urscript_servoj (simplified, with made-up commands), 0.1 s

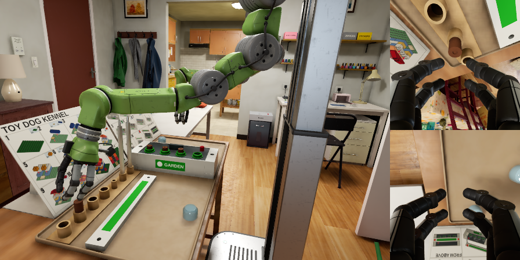R joints 12 -23 68 48 143 112 42, 458 -274 127, 0 0 -100, 0 100 0, 24, tips 18 -20 146, 18 20 147, -18 20 147, -18 -20 146. L joints 27 1 42 45 11 -82 -32, 529 488 109, 20 34 -92, -86 51 0, 32, tips 19 24 147, 18 -24 146, -18 -24 146, -18 24 146. Torso joints 827. Base. Camera 82 923 453, 23 -93 -29, -97 -25 3
right: servoj([0.2015, -0.4077, 1.1786, 0.8392, 2.5006, 1.9597, 0.7312])
right: rq_move(206)
right: set_thumb([0.018, -0.020, 0.146])
right: set_index([0.018, 0.020, 0.147])
right: set_middle([-0.018, 0.020, 0.147])
right: set_ring([-0.018, -0.020, 0.146])
left: servoj([0.4766, 0.0133, 0.7368, 0.7928, 0.1849, -1.4298, -0.5527])
left: rq_move(191)
left: set_thumb([0.019, 0.024, 0.147])
left: set_index([0.018, -0.024, 0.146])
left: set_middle([-0.018, -0.024, 0.146])
left: set_ring([-0.018, 0.024, 0.146])
set_torso([0.827])
set_base([0.000, 0.000, 0.0000])

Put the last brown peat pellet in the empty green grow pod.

right: set_thumb([0.018, -0.019, 0.147])
right: set_index([0.018, 0.019, 0.147])
right: set_ring([-0.018, -0.019, 0.146])
left: servoj([0.4779, 0.0256, 0.7148, 0.7803, 0.1735, -1.4025, -0.5588])
left: rq_move(186)
left: set_thumb([0.019, 0.026, 0.147])
left: set_index([0.018, -0.026, 0.146])
left: set_middle([-0.018, -0.026, 0.146])
left: set_ring([-0.018, 0.026, 0.146])
